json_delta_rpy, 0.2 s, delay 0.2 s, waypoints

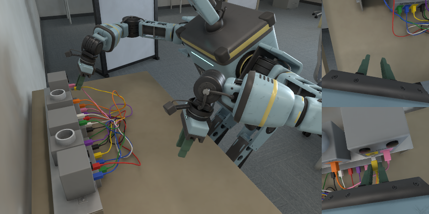R 653 -290 137, 45 0 -89, 0 -100 -1, 16. L 447 352 198, 28 -11 -95, -35 -94 1, 32. Base. Camera 720 829 680, -34 -78 -53, -91 40 0

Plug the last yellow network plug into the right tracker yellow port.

{"right": {"position": {"x": 6.3, "y": 0.9, "z": -1.0}, "rotation": {"roll": 0.1, "pitch": -0.1, "yaw": 0.0}, "grip": 0.07}, "left": {"position": {"x": 0.7, "y": -0.4, "z": -0.5}}, "base": {"forward": 0.4, "left": 0.1, "turn_left": 0.0}}
